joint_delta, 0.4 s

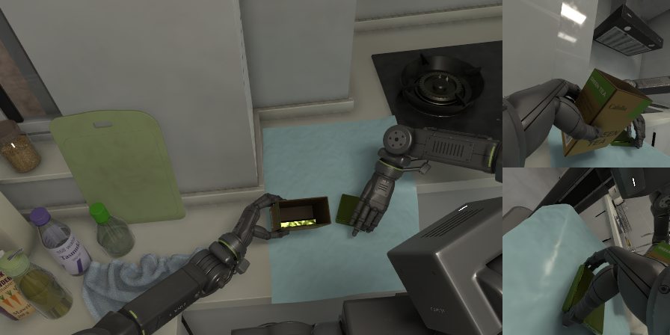R joints 86 21 -103 73 135 -77 -120, 476 -14 15, 4 27 -96, -91 40 7, 81, tips 13 -17 100, 19 75 106, 3 76 106, -14 116 87, -28 93 83. L joints -8 88 -24 127 -120 -25 -123, 426 198 124, 24 -89 -38, -85 0 -53, 52, tips 14 -7 105, 18 -72 106, 4 -72 105, -11 -71 102, -23 -70 92. Torso joints 626. Camera -115 212 946, 64 4 -76, -5 -99 -10

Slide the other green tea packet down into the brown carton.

R500499500500499501500485t500503501i499493500m500494499r500504497l499502498 L500500500500500499500485t499481497i500510499m500506499r501503500l500501500
